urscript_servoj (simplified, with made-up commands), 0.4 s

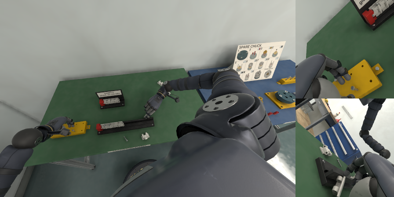R joints 35 65 -75 83 152 -70 -145, 362 -254 30, 12 61 -78, -43 74 52, 30, tips 14 16 124, 15 79 125, 6 44 75, -10 40 66, -21 39 60. L joints 38 41 -55 103 38 -58 22, 549 152 66, 4 3 -100, -87 49 -2, 26, tips 15 -26 125, 24 -67 125, 6 -67 125, -10 -41 66, -21 -39 59. Torso joints 768. Base. Head -39 54. Camera 107 -46 650, 46 -37 -81, -63 -78 0
right: servoj([0.6182, 1.1421, -1.3072, 1.4493, 2.6512, -1.2298, -2.5368])
right: rq_move(176)
right: set_thumb([0.014, 0.016, 0.124])
right: set_index([0.015, 0.079, 0.125])
right: set_middle([0.006, 0.044, 0.075])
right: set_ring([-0.010, 0.040, 0.066])
right: set_little([-0.021, 0.039, 0.060])
left: servoj([0.6719, 0.7243, -0.9655, 1.7897, 0.6651, -1.0160, 0.3849])
left: rq_move(185)
left: set_thumb([0.015, -0.026, 0.125])
left: set_index([0.024, -0.067, 0.125])
left: set_middle([0.006, -0.067, 0.125])
left: set_ring([-0.010, -0.041, 0.066])
left: set_little([-0.021, -0.039, 0.059])
set_torso([0.768])
set_base([0.000, 0.000, 0.0000])
set_head([-0.6779, 0.9359])

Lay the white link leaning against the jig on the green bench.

right: servoj([0.6164, 1.1358, -1.3080, 1.4442, 2.6499, -1.2289, -2.5384])
right: rq_move(190)
right: set_thumb([0.015, 0.020, 0.124])
right: set_index([0.015, 0.072, 0.125])
right: set_little([-0.021, 0.038, 0.060])
left: set_thumb([0.015, -0.026, 0.124])
set_base([0.000, 0.000, 0.0001])
set_head([-0.6754, 0.9355])
